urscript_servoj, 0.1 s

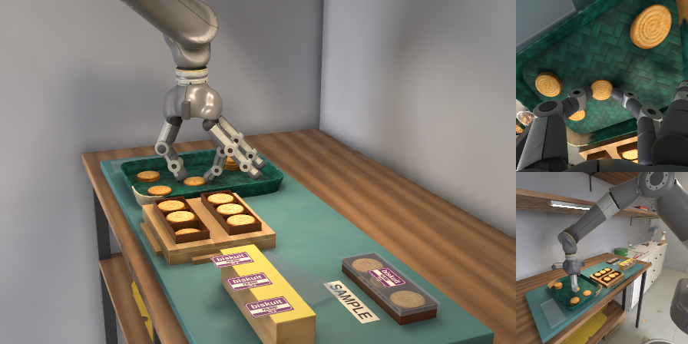R joints -26 37 0 87 -18 66 40, 609 274 46, 0 0 -100, 85 -52 0, 32, tips 0 -29 176, 30 125 157, 0 27 178, -30 124 158. Torso joints 682. Base. Camera 225 -897 467, 38 86 -33, 91 -40 0
servoj([-0.4611, 0.6432, 0.0005, 1.5143, -0.3106, 1.1497, 0.6940])
rq_move(202)
set_thumb([0.000, -0.029, 0.176])
set_index([0.030, 0.125, 0.157])
set_middle([0.000, 0.027, 0.178])
set_ring([-0.030, 0.124, 0.158])
set_torso([0.682])
set_base([0.000, 0.000, 0.0000])

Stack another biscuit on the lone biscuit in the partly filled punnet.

servoj([-0.4600, 0.6469, 0.0002, 1.5146, -0.3102, 1.1467, 0.6935])
rq_move(210)
set_thumb([0.000, -0.029, 0.175])
set_index([0.030, 0.124, 0.158])
set_middle([0.000, 0.024, 0.176])
set_ring([-0.030, 0.124, 0.157])
